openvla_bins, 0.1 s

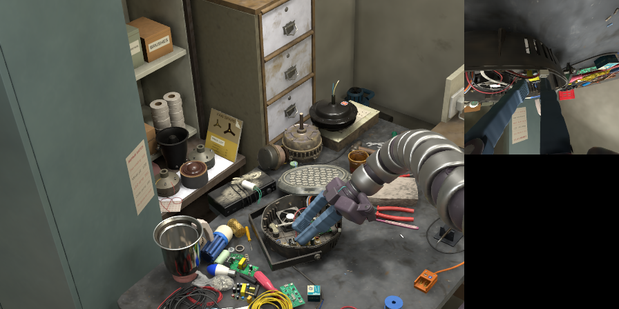R 189 230 1805, -68 67 30, 18 55 -82, 33. Camera 1296, -8 -81 -58

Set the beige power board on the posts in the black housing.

131 118 120 128 128 128 72
